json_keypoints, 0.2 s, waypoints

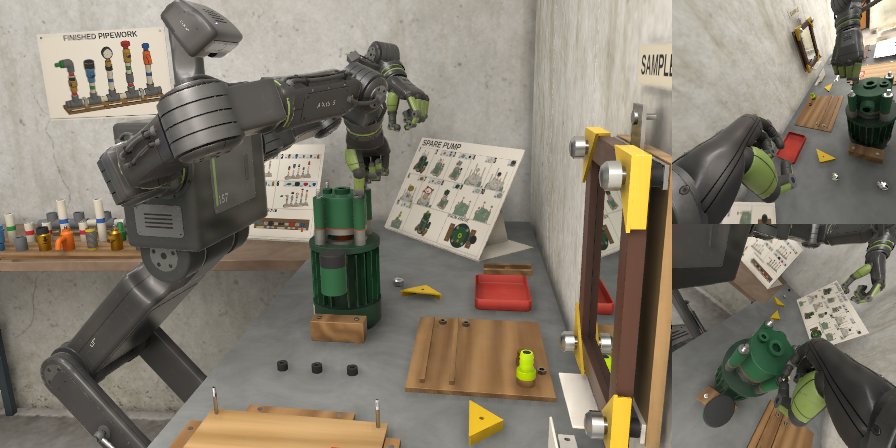R 374 -25 258, 0 -1 -100, -27 96 -1, 1, tips 17 35 105, 18 58 108, 7 43 67, -9 40 60, -21 39 54. L 371 297 338, 0 -26 -97, -82 55 -15, 8, tips 18 -30 106, 18 -64 108, 6 -44 74, -10 -40 66, -22 -39 60. Base. Camera 723 -1034 487, -36 90 -25, 93 36 -5
{"right": {"points": [373.9, -23.3, 378.1, 376.6, -34.9, 258.2, 371.1, -15.0, 258.0], "thumb": [16.6, 34.7, 105.4], "index": [18.4, 57.5, 107.7], "middle": [6.8, 43.4, 67.2], "ring": [-9.5, 40.3, 59.9], "little": [-20.6, 39.2, 54.3]}, "left": {"points": [371.2, 327.2, 453.6, 359.7, 304.4, 335.5, 383.0, 288.6, 339.7], "thumb": [17.8, -30.3, 106.3], "index": [17.9, -63.9, 107.9], "middle": [6.0, -43.6, 74.0], "ring": [-9.7, -40.1, 66.1], "little": [-21.5, -39.4, 60.0]}, "base": [0.0, 0.0, 0.000]}

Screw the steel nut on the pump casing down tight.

{"right": {"points": [373.3, -25.9, 379.2, 372.2, -36.3, 259.2, 374.8, -16.5, 259.1], "thumb": [17.9, 40.4, 102.9], "index": [19.4, 50.0, 103.5], "middle": [6.8, 43.4, 64.2], "ring": [-9.5, 41.3, 56.9], "little": [-20.6, 40.2, 52.3]}, "left": {"points": [371.0, 327.2, 453.7, 359.5, 304.4, 335.6, 382.9, 288.5, 339.8], "thumb": [17.7, -30.3, 106.6], "index": [17.9, -63.7, 107.8], "middle": [5.9, -43.7, 73.5], "ring": [-9.8, -40.2, 65.8], "little": [-21.3, -39.4, 59.5]}, "base": [0.1, 0.1, 0.000]}
